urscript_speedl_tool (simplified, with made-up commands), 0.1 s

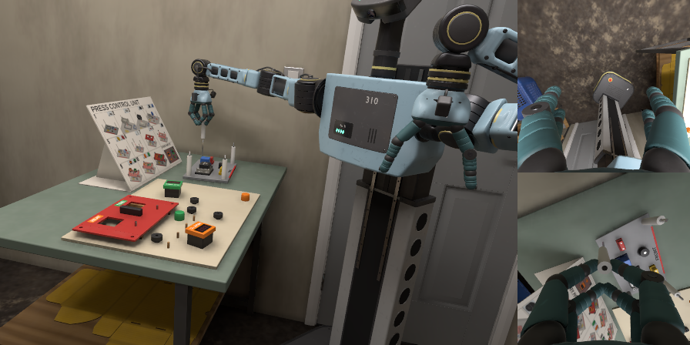R -219 256 1539, 3 100 -1, 86 -3 -50, 10, tips 19 -12 129, 19 14 130, -19 5 127, -19 -5 127. L 297 146 598, 0 100 0, -90 0 43, 112, tips 19 66 131, 19 -66 131, -19 -66 131, -19 66 131. Base. Camera 1237, 3 28 96, 100 -9 0

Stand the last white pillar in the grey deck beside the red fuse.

right: speedl(in_tool([0.002, -0.002, 0.026, 0.00, 0.00, 0.00]), a=5)
right: rq_move(255)
right: set_thumb([0.000, 0.000, 0.000])
right: set_index([0.000, 0.000, 0.000])
right: set_middle([0.000, 0.000, 0.000])
right: set_ring([0.000, 0.000, 0.000])
left: speedl(in_tool([0.000, 0.000, 0.000, 0.00, 0.00, 0.00]), a=5)
left: rq_move(0)
left: set_thumb([0.000, 0.000, 0.000])
left: set_index([0.000, 0.000, 0.000])
left: set_middle([0.000, 0.000, 0.000])
left: set_ring([0.000, 0.000, 0.000])
set_base([0.000, 0.000, 0.00])
